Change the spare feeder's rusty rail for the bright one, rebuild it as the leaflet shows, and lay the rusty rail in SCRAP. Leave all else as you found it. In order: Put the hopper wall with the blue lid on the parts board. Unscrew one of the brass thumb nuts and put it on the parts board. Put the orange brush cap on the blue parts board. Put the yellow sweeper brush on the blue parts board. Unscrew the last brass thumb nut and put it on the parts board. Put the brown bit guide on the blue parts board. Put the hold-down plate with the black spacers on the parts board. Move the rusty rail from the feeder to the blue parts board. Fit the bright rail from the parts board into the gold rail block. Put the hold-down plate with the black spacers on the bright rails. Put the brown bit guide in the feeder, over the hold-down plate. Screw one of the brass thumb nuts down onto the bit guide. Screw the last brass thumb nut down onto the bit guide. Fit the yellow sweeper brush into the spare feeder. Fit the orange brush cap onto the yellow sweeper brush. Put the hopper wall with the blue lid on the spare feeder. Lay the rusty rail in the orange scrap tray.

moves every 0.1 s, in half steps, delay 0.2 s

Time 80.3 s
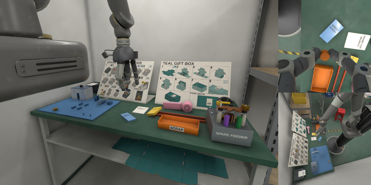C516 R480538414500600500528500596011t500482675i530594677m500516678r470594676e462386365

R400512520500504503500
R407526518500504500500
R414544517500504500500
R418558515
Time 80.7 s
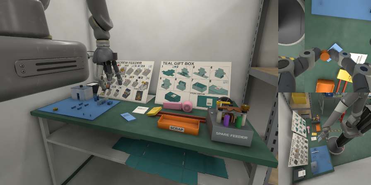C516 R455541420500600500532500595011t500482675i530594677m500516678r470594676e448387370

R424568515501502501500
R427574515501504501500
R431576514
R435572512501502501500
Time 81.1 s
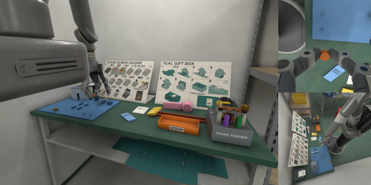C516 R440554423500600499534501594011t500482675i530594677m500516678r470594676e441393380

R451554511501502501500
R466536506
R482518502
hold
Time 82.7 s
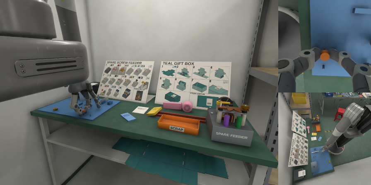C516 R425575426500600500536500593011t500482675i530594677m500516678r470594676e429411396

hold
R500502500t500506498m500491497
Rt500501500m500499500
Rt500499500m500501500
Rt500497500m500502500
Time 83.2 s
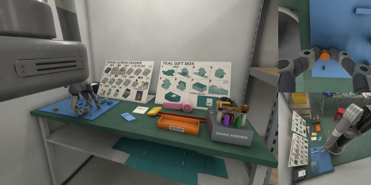C516 R425576426500600500536500593011t500482675i530594677m500516678r470594676e429412397

Rt500496500m500503500
Rt500492500i500507496m500508500r500507497
Rt500490500i500517491m500510500r500519490
Rt500489501i500519489m500510500r500520489
Rt500490501i500518488m500508500r500518489
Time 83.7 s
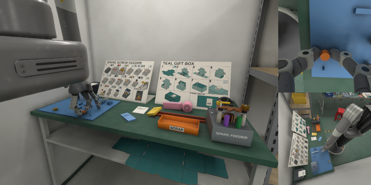C516 R425576426500600500536500593017t500479675i530595676m500519678r470595676e429412397

Rt500492501i500513490m500506500r500513490
R500490500t500498501i500511491m500504501r500509493
R501466501t500503500
R510442498i500505496m500498501r500505496
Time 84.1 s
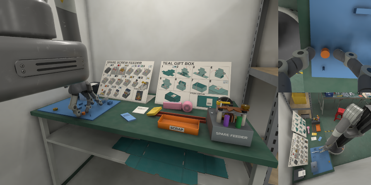C516 R425576426500600500536500593038t500467676i530618662m500529677r470619662e429411396

R525426494500498500500t500504500m500496500r500503497
R545420491
R563424486m500497500r500502498
R573428485497498500500r500504496
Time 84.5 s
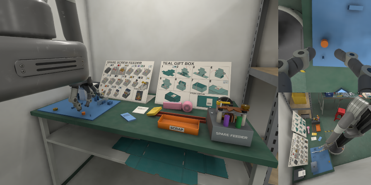C516 R428564425500600501535499594035t500470676i530625657m500529678r470623658e431403389

R575430486
R578436486500498500500
R583450483500496500500
R589468483r500503497
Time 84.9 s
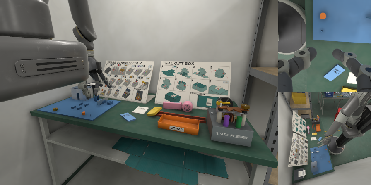C516 R443548422500600500534500594031t500472676i530625657m500526678r470622659e442391376

R597486483499498499500
R602496481499498499500
R603498480r500505496
R603498480499498499500
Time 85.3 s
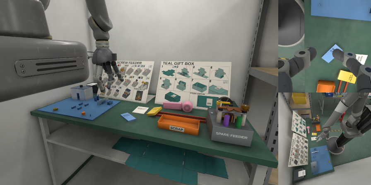C516 R465540417500600501532499595031t500472676i530625657m500526678r470621660e455386367

R603498480r500503497
R603498480500498500500
R603498480500498500500
R603498480499498499500
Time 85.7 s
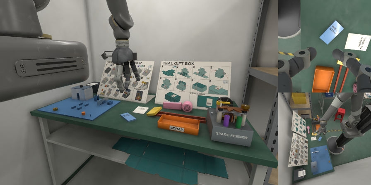C516 R485539413500600500530500595031t500472676i530625657m500526678r470625657e464386366

R600498480499498499500
R602496481501498499500
R603496480501498499500
R603498480
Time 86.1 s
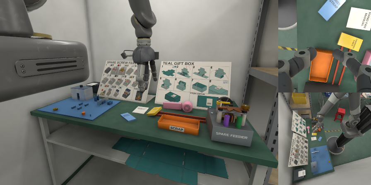C516 R508539409500600500528500596031t500472676i530625657m500526678r470625657e475389363

R601498479500498500500
R602498481
R603498480500498497500
R603498480500498497500
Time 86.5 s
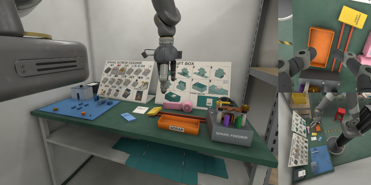C516 R534538403499600500526500596031t500472676i530625657m500526678r470625657e489394360

R600498480500498500500
R601498479500498500500
R603500480501496499500
R599506481
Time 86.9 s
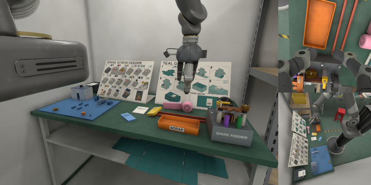C516 R557538398499600500525500597031t500472676i530625657m500526678r470625657e500401358

R592516483
R579520485499498499500
R558516489
R534510494
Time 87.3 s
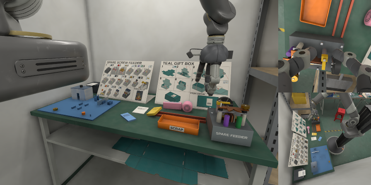C516 R576539394499600500523500597031t500472676i530625657m500526678r470625657e509408356

R514504497
hold
R500500500501500499500
hold
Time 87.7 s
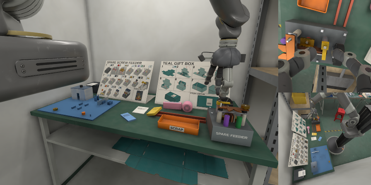C516 R585542393500600500523500597031t500472676i530625657m500526678r470625657e514414356

hold
R499514501500494500500t500501499m500498499
R499528501500490500500t500505499i500497503m500492498r500497503
R500530500500492500500t500502499i500499500m500497499r500500501
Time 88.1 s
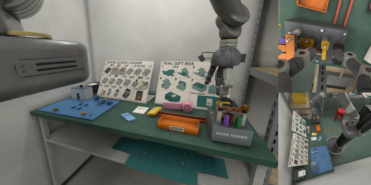C516 R585542392500600500522500597031t500472676i530625657m500526678r470625657e514414356

R501524501t500505499i500497502m500492498r500496503
R500520500t500501501i500501499m500501501r500501499
R500516500t500503499i500503498m500496499r500500499
R500508500t500498501i500506495m500503502r500505496
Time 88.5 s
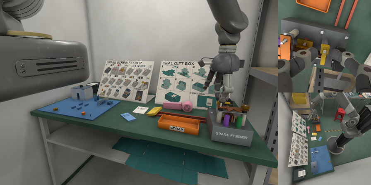C516 R585548393500600500517500599023t500475675i530621660m500521677r470623658e516417357

Rt500499500r500505496
Rt500499501m500503501r500503497
Rr500503497
Rt500503501m500495500
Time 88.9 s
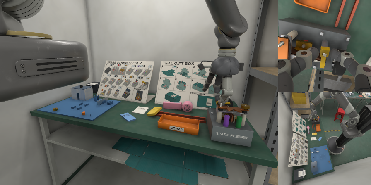C516 R585550393500600500517500599023t500475675i530624657m500521678r470623659e517418357

R500500500t500505500m500495500
Rt500505500m500495500
Rt500506500m500495500
Rt500501499m500498499
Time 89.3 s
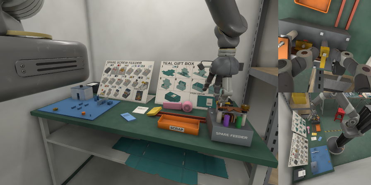C516 R585550393500600500517500599017t500478676i530625657m500518678r470624657e517418357

Rt500503498i500498501m500494497r500497502
Rt500504498i500494505m500492497r500493506
Ri500493506m500492497r500493506
Ri500492506r500492506
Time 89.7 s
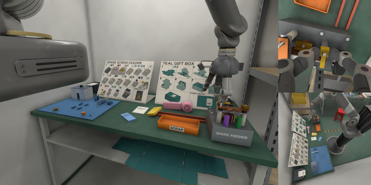C516 R585550393500600500517500599015t500479676i530624658m500518678r470624658e517418357

R500492500i500492506r500492506
R500486500i500492506r500492506
R500478500i500492505r500492505
R500472500i500492505r500492505
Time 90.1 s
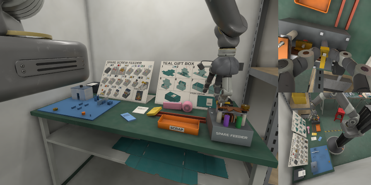C516 R585550393500600500517500599014t500480676i530615665m500517678r470614665e517418357

R499470499i500494504r500493504
R496470499i500494504r500493504
R486472503
R468476508i500498501
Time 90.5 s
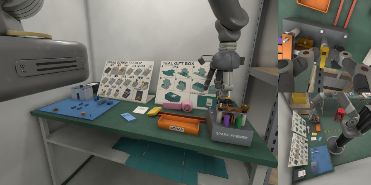C516 R585544393500600500517500599014t500480676i530606671m500517678r470605671e515415356

R437484514
R410494518500502500500
R397500520500504500500i500499500
R397500520499504501500
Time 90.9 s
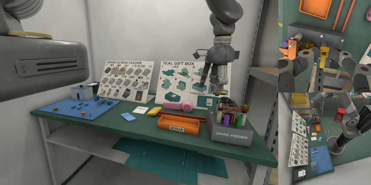C516 R577539394500600500517500599014t500480676i530602673m500517678r470601674e509408356

R398500519
R397500520499502501500t500505499i500498501
R397500520500504500500
R397500520500504500500
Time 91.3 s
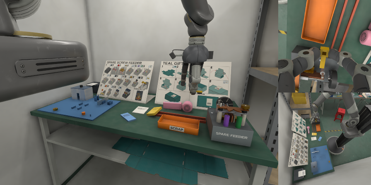C516 R551539400500600500520500598014t500480676i530601673m500517678r470600674e495397359

R397500520
R398500519500502503500
R398500519500504503500
R398500519499504501500
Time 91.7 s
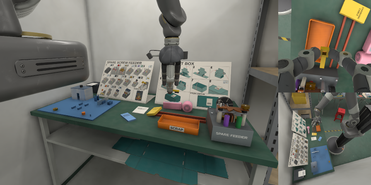C516 R531539404501600500522500598014t500480676i530600674m500517678r470600674e486393361

R397498520
R397500520500502500500
R398500519500504500500
R398500519500504503500
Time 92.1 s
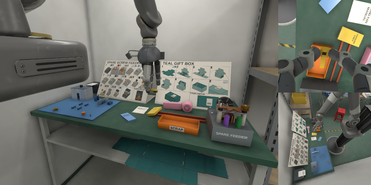C516 R508539408501600500525500597014t500480676i530600674m500517678r470600674e475388363

R399500521
R400500520500502500500
R398500519500504500500
R397500520
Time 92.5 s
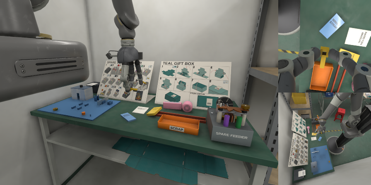C516 R486539413500600500527500596014t500480676i530600674m500517678r470600674e464386365

R400506520500502503500
R401512519
R404522519500504500500
R406530517500504500500
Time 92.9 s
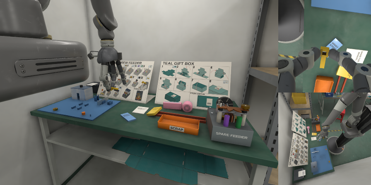C516 R460540418500600500530500596014t500480676i530600674m500517678r470600674e450386369

R408540517
R410546518501502501500
R411548517501504501500
R410548518501504501500
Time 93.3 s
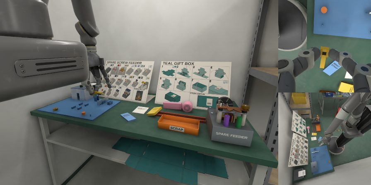C516 R439548423500600500532500595014t500480676i530600674m500517678r470600674e439392378

R410550516
R413550516501502501500
R418552515501504501500
R430554515
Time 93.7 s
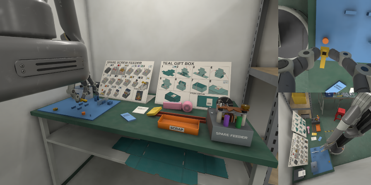C516 R419559427500600499534500594014t500480676i530600674m500517678r470600674e425401387

R458556509
R486554503
R500540500
R501524499
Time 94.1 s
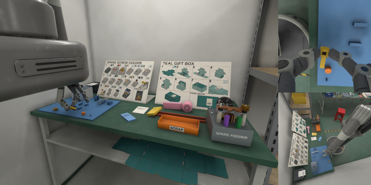C516 R407571429500600499536500593014t500480676i530600674m500517678r470600674e417412394

R500510500
hold
hold
Rt500503499m500497499
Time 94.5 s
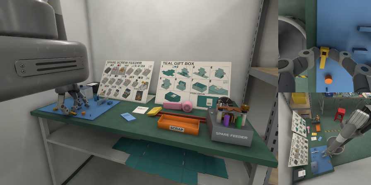C516 R407576429500600500536500593014t500480676i530600674m500517677r470600674e417414395

R501502499499500499500t500501500m500500501
Rt500498500m500502500
Rt500497500m500503500
Rt500496500m500504500
Rt500493500i500507496m500508501r500507496
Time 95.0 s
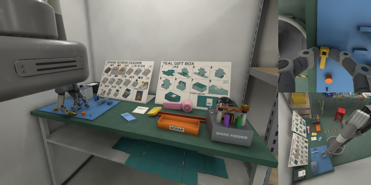C516 R407576429500600500536500593016t500478676i530600674m500517677r470600674e416414395

Ri500515491m500510501r500515491
Ri500516490m500512502r500516490
Rt500499500i500516489m500511502r500516489
R500502500i500511491m500510502r500511491
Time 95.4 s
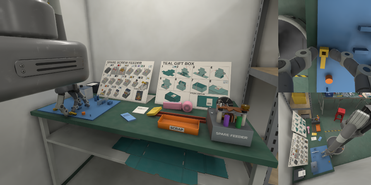C516 R407576429500600500536500593026t500472676i530609669m500522677r470610668e416415395

R500488500500506500500i500508493
R501462501500514500500r500504496
R513442496500528500500m500499500
R534432488500544500500m500495500
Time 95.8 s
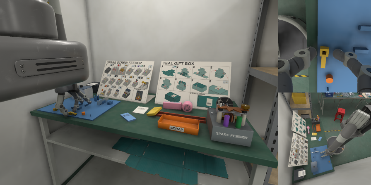C516 R407574429500600500539500592036t500472676i530622659m500531678r470623659e416411393

R558434481500556500500
R579440476500564500500
R589448472500568500500i500501500
R591450472499568499500
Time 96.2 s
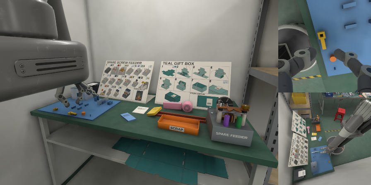C516 R416559426500600501569500572032t500472676i530624657m500527678r470624657e422399383

R591450472497568500500
R589448472499568501500
R591452472499568499500
R593460470499568499500
